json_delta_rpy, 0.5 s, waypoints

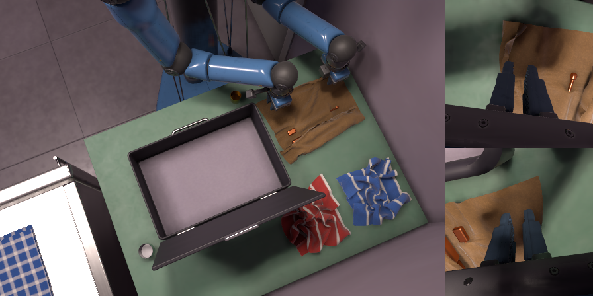R 320 111 53, 0 -2 -100, -100 -3 0, 16. L 309 321 53, 1 10 -100, 100 3 1, 16. Base. Camera 674 -210 1339, -21 8 -97, 37 93 0

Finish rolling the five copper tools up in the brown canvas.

{"right": {"position": {"x": 76.9, "y": 49.4, "z": 2.5}, "rotation": {"roll": 4.0, "pitch": 0.2, "yaw": 3.7}}, "left": {"position": {"x": 75.3, "y": -31.4, "z": 2.3}, "rotation": {"roll": -7.6, "pitch": 0.1, "yaw": 4.0}}}
